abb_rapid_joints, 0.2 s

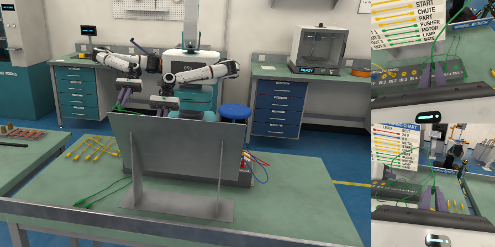R joints 116 63 -113 130 -145 63 85, 573 -245 247, 90 1 -44, 1 -100 0, 13. L joints 104 1 -106 69 -117 65 79, 687 -29 182, 73 0 -69, 1 -100 0, 12. Torso joints 356. Base. Camera 1823 280 725, -91 -15 -39, -18 98 3
T_ROB_R: MoveAbsJ [116.5,62.8,-113.3,130.5,-145.2,63.5,84.8], vmax, fine, tool0;
T_ROB_R: g_MoveTo 12.5;
T_ROB_L: MoveAbsJ [104.1,1.3,-106.1,68.8,-117.1,65.3,79.0], vmax, fine, tool0;
T_ROB_L: g_MoveTo 12.2;
Set_torso [356.2];
Set_base [0.0,0.0,0.0];

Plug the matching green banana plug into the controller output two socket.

T_ROB_R: MoveAbsJ [116.5,62.9,-113.3,130.5,-145.3,63.4,84.8], vmax, fine, tool0;
T_ROB_R: g_MoveTo 0.4;
T_ROB_L: MoveAbsJ [100.2,-0.4,-107.7,64.1,-119.8,61.5,78.7], vmax, fine, tool0;
T_ROB_L: g_MoveTo 0.0;
Set_base [0.1,0.0,0.0];
